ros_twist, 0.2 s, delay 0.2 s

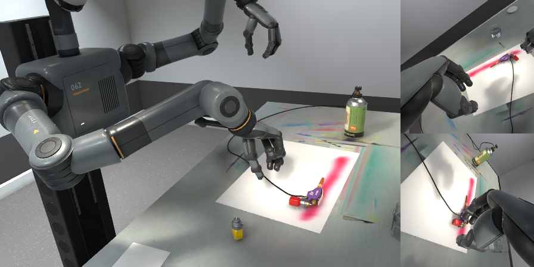R 674 -15 126, 23 -7 -97, 28 96 -1, 33, tips 17 22 124, 26 71 124, 6 71 125, -13 40 67. L 551 262 345, -15 -9 -99, -99 -7 15, 30, tips 17 -23 124, 26 -70 125, 6 -70 125, -15 -71 121. Camera 937 -700 545, -50 77 -40, 86 50 -9

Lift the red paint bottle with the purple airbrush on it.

right_twist: {linear: {x: 0.058, y: 0.098, z: -0.074}, angular: {x: -0.08, y: -0.09, z: 0.57}}
right_gripper: {position: 0.033}
right_thumb: {thumb_x: 0.000, thumb_y: 0.000, thumb_z: 0.000}
right_index: {index_x: 0.000, index_y: 0.000, index_z: 0.000}
right_middle: {middle_x: 0.000, middle_y: 0.000, middle_z: 0.000}
right_ring: {ring_x: 0.000, ring_y: 0.000, ring_z: 0.000}
left_twist: {linear: {x: 0.011, y: -0.010, z: -0.011}, angular: {x: -0.05, y: 0.04, z: 0.03}}
left_gripper: {position: 0.031}
left_thumb: {thumb_x: 0.000, thumb_y: 0.000, thumb_z: 0.000}
left_index: {index_x: 0.000, index_y: 0.000, index_z: 0.000}
left_middle: {middle_x: 0.000, middle_y: 0.000, middle_z: 0.000}
left_ring: {ring_x: 0.000, ring_y: 0.000, ring_z: 0.000}
